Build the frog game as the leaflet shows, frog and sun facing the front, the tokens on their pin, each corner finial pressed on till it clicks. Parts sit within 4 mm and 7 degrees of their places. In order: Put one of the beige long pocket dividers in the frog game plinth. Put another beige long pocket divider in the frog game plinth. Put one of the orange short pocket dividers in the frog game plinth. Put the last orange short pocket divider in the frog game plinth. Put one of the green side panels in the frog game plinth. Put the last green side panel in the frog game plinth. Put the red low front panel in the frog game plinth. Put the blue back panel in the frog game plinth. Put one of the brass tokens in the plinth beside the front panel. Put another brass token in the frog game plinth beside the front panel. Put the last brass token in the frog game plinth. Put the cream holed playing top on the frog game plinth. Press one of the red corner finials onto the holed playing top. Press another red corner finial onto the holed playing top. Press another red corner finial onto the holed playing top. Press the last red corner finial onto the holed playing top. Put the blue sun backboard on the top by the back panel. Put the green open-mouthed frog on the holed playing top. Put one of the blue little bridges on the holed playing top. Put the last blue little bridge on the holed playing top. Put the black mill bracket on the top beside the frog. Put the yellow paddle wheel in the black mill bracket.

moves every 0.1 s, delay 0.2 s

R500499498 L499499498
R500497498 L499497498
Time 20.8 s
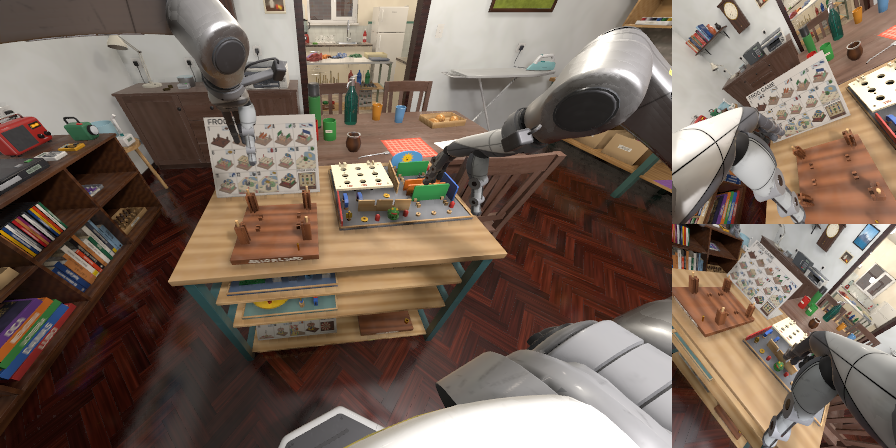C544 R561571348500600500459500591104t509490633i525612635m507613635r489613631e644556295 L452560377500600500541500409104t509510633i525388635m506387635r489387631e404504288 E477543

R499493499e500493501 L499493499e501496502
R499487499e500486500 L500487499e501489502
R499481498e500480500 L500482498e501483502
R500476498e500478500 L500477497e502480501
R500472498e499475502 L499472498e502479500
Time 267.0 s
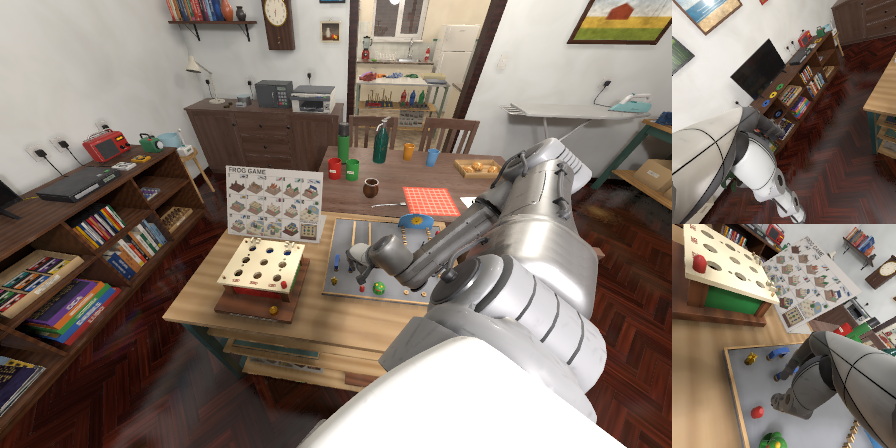C543 R521659362506600505447499585013t515530634i516572636m507547580r489543571e603559350 L376560215500600500585499447104t509510633i525388635m506387635r489387631e404535118 E458542

R504513497
R502508498
hold
hold
hold
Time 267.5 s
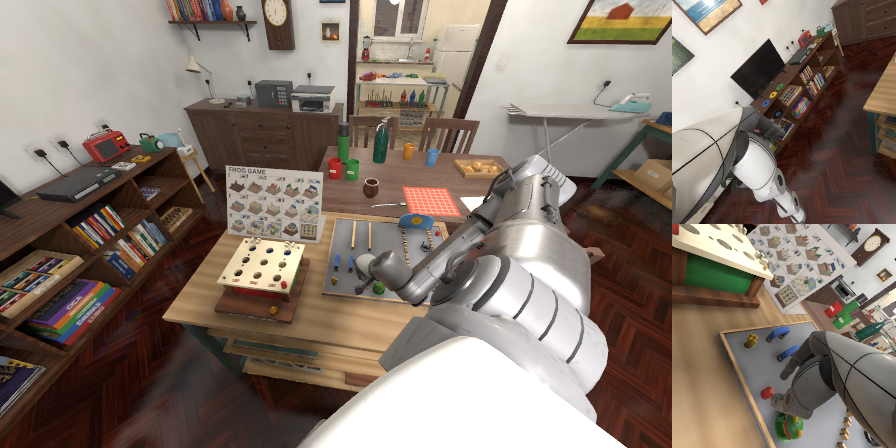C543 R525667360508600504460500591013t515530634i516572636m507547580r489543571e602567350 L376560215500600500585499447104t509510633i525388635m506387635r489387631e404535118 E458542

R500507499
R500514499
R500515499
R501512499
R501508499
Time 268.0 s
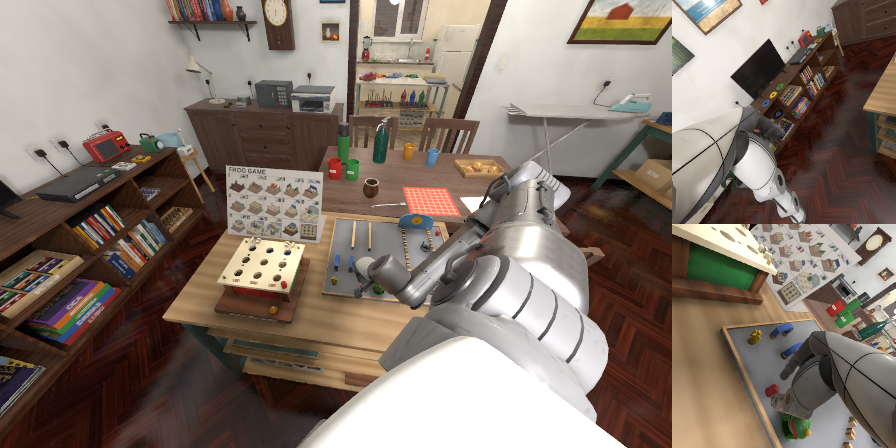C543 R525671360508600504459500591013t515530634i516572636m507547580r489543571e602570351 L376560215500600500585499447104t509510633i525388635m506387635r489387631e404535118 E458542

R501505499
R500502499
hold
hold
hold
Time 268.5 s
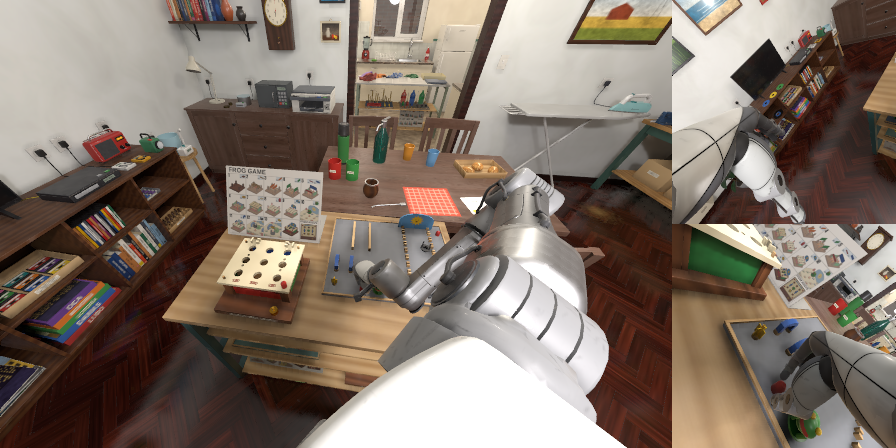C543 R525675360508600504459500591013t515530634i516572636m507547580r489543571e601574350 L376560215500600500585499447104t509510633i525388635m506387635r489387631e404535118 E458542

Rt501505500i500495500
Rt501506500i500494500
Rt501506500i501494500
Rt501505500i501493500
Rt500507498i501491498m500500499
Rt502522492i504478491m500500497r500500497
Rt504535483i507466482m500500496
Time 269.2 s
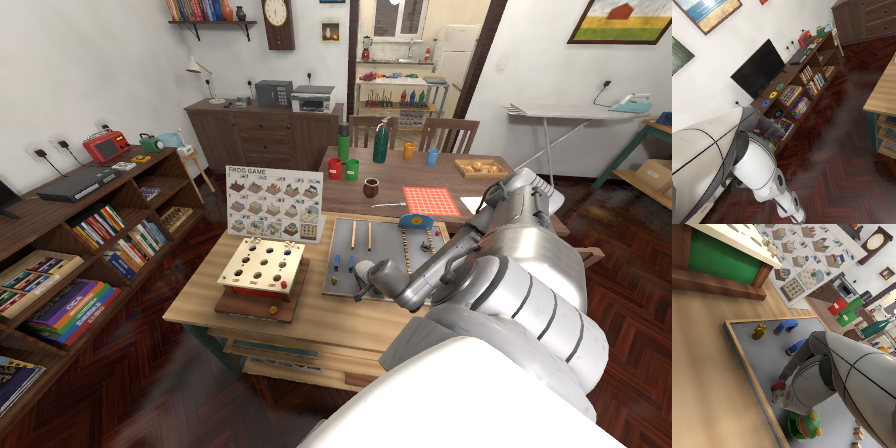C543 R525675360508600504459500591005t516535635i517566636m507547580r489543571e601574350 L376560215500600500585499447104t509510633i525388635m506387635r489387631e404535118 E458542

Rt505538481i507464480r500500497
Rt504534484i506467483m500500497r500500497
Rt503526489i505475488m500500497r500500497
Rt502518494i503482493m500500497r500500497
Rt502517494i503484494m500500497r500501497
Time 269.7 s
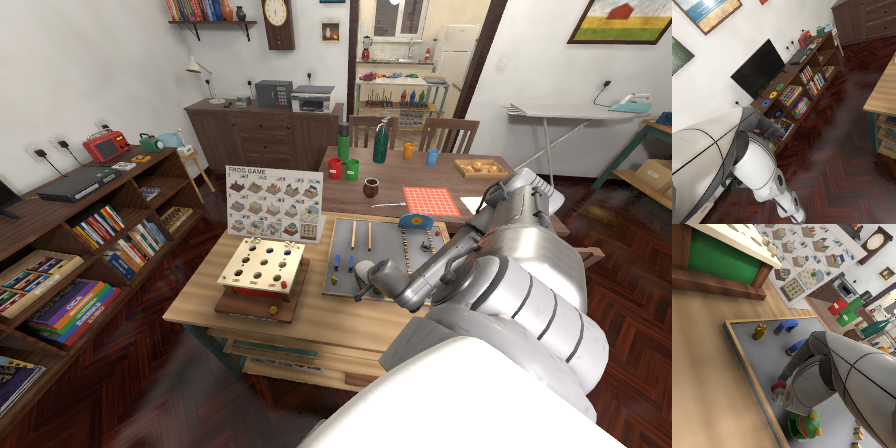C543 R525675360508600504459500591002t516537634i517564635m507547577r489544568e601574350 L376560215500600500585499447104t509510633i525388635m506387635r489387631e404535118 E458542

Rt502517494m500500497r500501497
Rr500496503
Rr500497503
Rt503516495r500497503
Rr500497503
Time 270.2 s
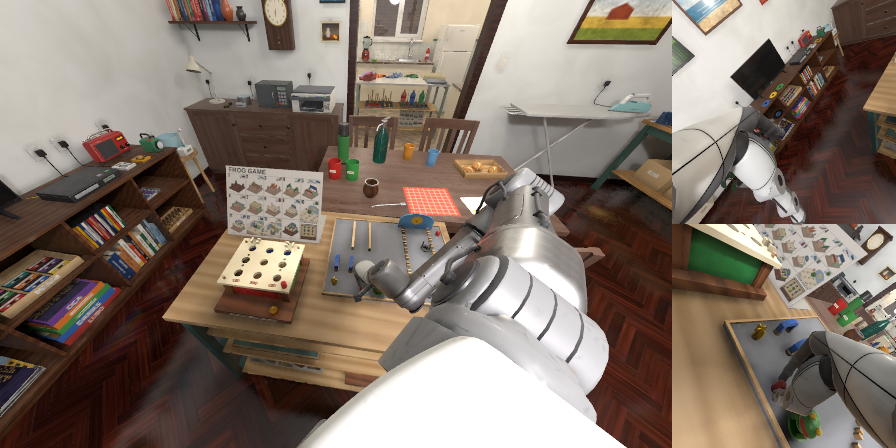C543 R525675360508600504459500591003t516537634i517565636m507548572r489543564e601574350 L376560215500600500585499447104t509510633i525388635m506387635r489387631e404535118 E458542

hold
Rr500497503
hold
hold
hold
hold
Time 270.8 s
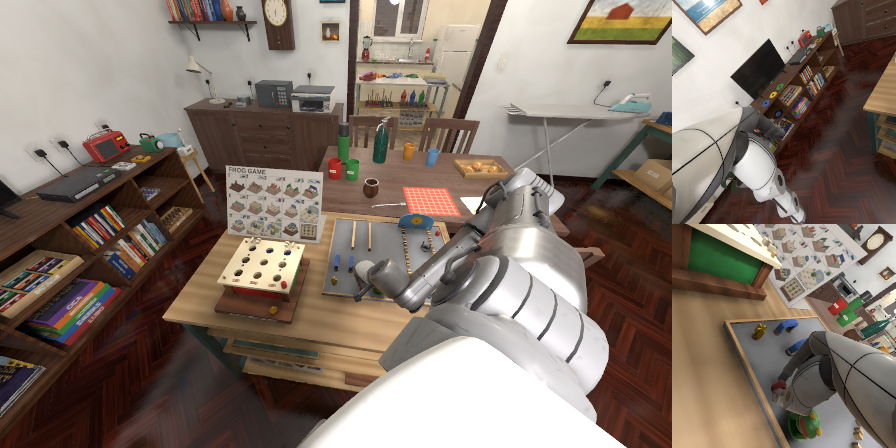C543 R525675360508600504459500591004t516536634i517565636m507548571r489537571e601574350 L376560215500600500585499447104t509510633i525388635m506387635r489387631e404535118 E458542

R501496500
R501492499
R501487499
R501483500
R500485499
R500490500
hold
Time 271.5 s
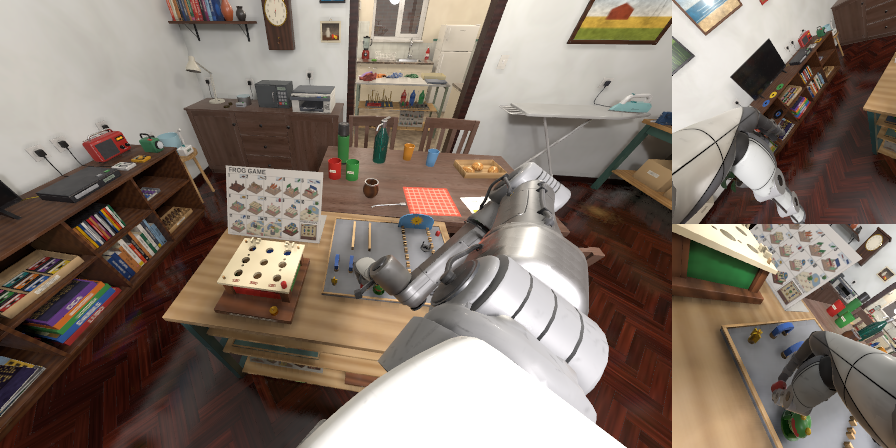C543 R525670360508600504459500591004t516536634i517565636m507548571r489537571e602570350 L376560215500600500585499447104t509510633i525388635m506387635r489387631e404535118 E458542

hold
hold
R499490500
R495481503e497486504
R488475508500502500500
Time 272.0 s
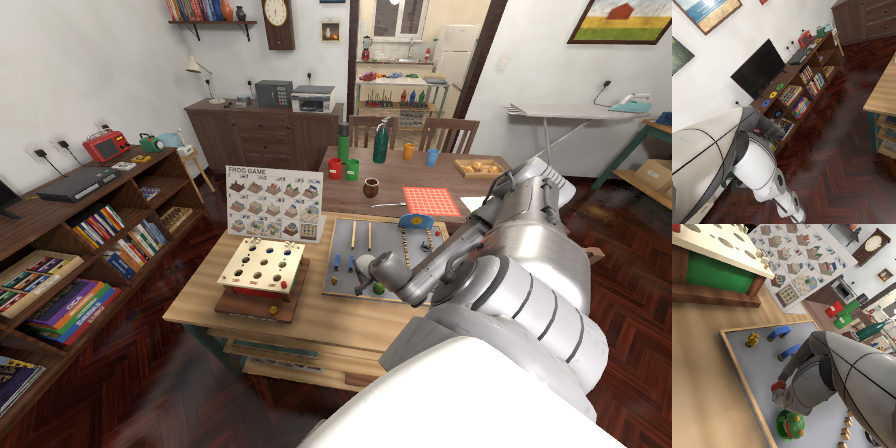C543 R525668360508600504459500591004t516536634i517565636m507548571r489537571e603568350 L376560215500600500585499447104t509510633i525388635m506387635r489387631e404535118 E458542

R479472514500504500500
R469471520501505500500
R463473524501506500500
R458476526501507500500
R457478527502507500500e462512521
